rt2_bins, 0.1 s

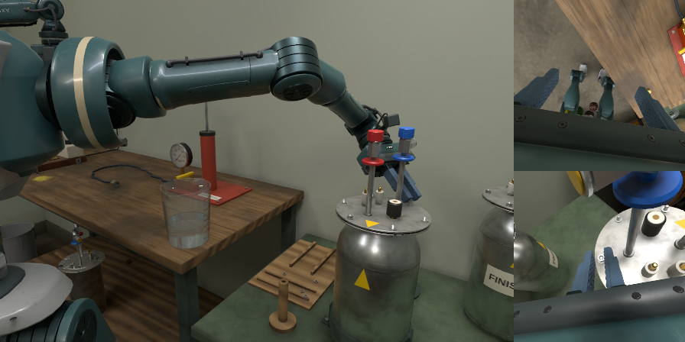R 52 -789 986, -76 -23 -61, -31 95 3, 15. L 483 28 1176, 0 0 -100, 0 -100 0, 110. Base. Camera -553 -409 1231, 95 -11 -29, -11 -99 0

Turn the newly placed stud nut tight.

0 125 131 129 128 128 128 223 128 128 128 128 128 128 0 128 128 128
